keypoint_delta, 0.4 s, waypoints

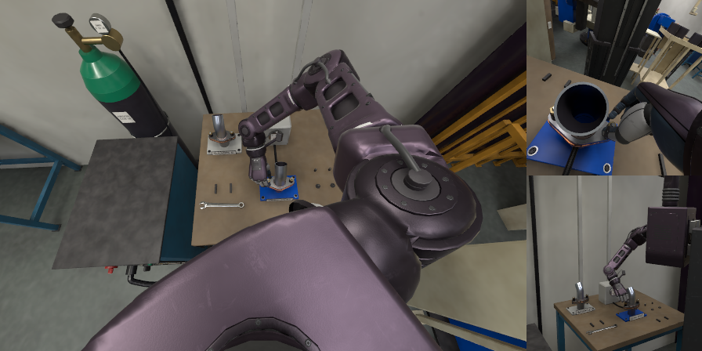R 20 639 263, 34 94 -5, -15 0 -99, 7, tips 11 24 105, 13 52 105, 5 37 63, -8 34 56, -18 33 50. Base. Head -32 66. Camera 734, 0 91 41, 100 0 0

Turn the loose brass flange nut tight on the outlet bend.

R494500503500500496501500505t502503499i500499500m500500500r500500500l500500500 B500500500 E501500
